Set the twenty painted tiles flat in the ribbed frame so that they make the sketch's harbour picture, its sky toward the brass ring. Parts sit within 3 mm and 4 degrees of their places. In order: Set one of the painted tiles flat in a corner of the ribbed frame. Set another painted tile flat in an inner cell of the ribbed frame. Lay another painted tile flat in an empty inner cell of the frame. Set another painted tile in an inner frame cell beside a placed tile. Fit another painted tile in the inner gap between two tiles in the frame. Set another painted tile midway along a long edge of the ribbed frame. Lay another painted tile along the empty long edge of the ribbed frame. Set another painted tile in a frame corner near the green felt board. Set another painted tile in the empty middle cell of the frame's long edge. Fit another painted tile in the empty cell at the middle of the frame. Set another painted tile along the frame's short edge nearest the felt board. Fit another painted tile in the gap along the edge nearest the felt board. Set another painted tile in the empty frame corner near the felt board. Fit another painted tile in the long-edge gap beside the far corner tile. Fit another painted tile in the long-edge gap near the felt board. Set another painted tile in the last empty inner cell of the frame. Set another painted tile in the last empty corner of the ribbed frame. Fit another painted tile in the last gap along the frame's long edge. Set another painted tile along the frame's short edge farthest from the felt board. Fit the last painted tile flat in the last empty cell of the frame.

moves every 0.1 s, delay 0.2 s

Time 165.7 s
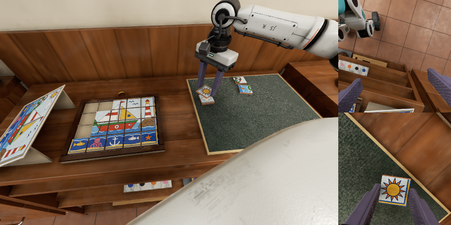C550 R533596362501600500431500573055e597535323 L396547232500600500414500450128e382514166 E470550

R435500511501483501500e442496519
R435500511501483500500
R435501511501484500500
R436505511501484501500
R438508511501484501500
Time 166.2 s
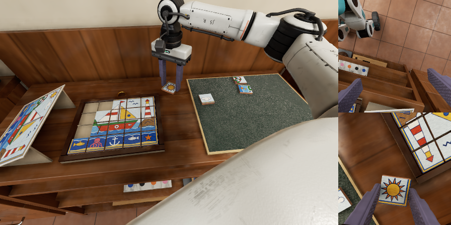C550 R498596368500600500412501547055e565534334 L396547232500600500414500450128e382514166 E470550

R445509510501486501500
R456509508501488501500
R473506506501492501500
R487503504
R496501503501499500500
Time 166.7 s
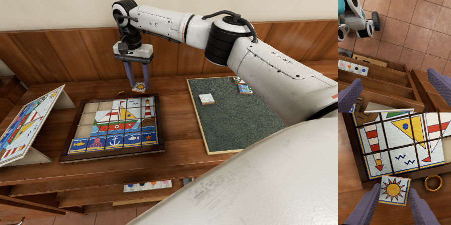C550 R467600372500600499402500521055e529535331 L396547232500600500414500450128e382514166 E470550

hold
hold
hold
B500500504
B500500517
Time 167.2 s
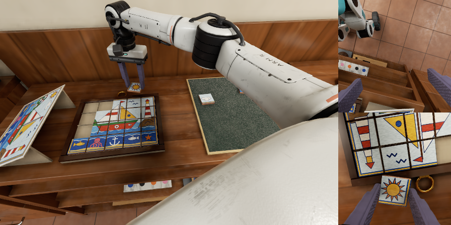C550 R463601373500600500402500518055e524535329 L396547232500600500414500450128e382514166 E470550

B500500534
R498500499 B500500550
R498500499 L499500498 B500500560
B500500563
B500500559
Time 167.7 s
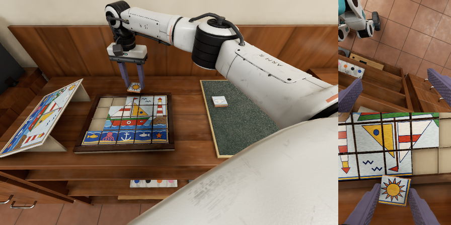C550 R463601373500600500402500518055e524535328 L396547232500600500414500450128e382514166 E470550

B500500550
R500500500500500501500 B500500537
R501500500 L501500501 B500500520
R502500501
hold
